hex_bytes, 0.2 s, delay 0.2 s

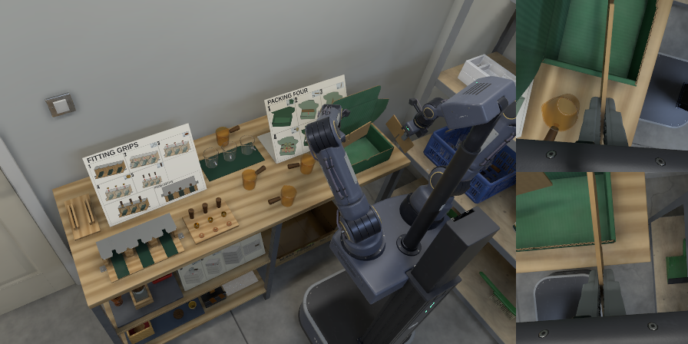R 681 1262 1256, -14 96 26, 88 0 48, 3. L 366 1283 1204, 20 97 15, 62 -1 -79, 3. Base. Camera 2323, 4 77 64, 100 -5 0

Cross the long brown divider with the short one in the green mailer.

7FF806802800800800FFB9247988A27DF8098A6FF2800800800
